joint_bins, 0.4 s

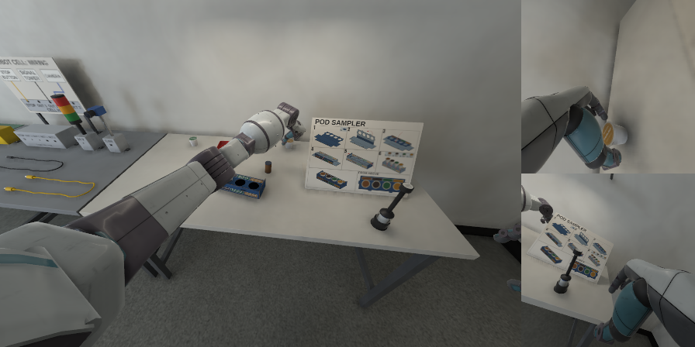R joints 50 92 -29 133 41 -33 58, 634 -339 168, 35 17 -92, 91 19 38, 49, tips 22 11 153, 22 105 155, 9 54 93. L joints 95 23 -42 46 35 -53 -22, 1083 338 48, 23 40 -89, -89 46 -2, 45, tips 22 -13 153, 22 -103 155, 9 -54 93. Torso joints 386. Base. Head 30 40. Camera 225 42 545, 66 38 -64, 50 -87 0

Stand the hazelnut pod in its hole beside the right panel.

128 128 128 128 128 128 128 105 128 128 128 128 128 128 128 128 128 128 128 128 128 128 128 128 78 128 123 128 128 134 128 128 128 128 128 128 128 128 128 128
